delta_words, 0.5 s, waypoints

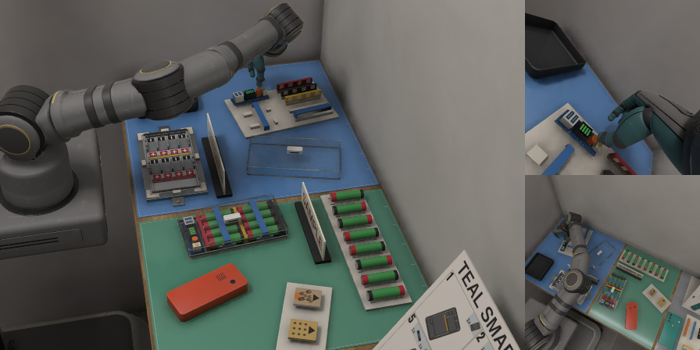R -7 994 1463, 0 100 0, -39 0 92, 14, tips 13 21 105, 13 58 105, 5 37 62. Base. Camera 1043, 1 66 75, 100 -1 0

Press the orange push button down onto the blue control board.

R left 2 down 18 tipaway 0 close 1t500500500i500500500m500500500 B500500500
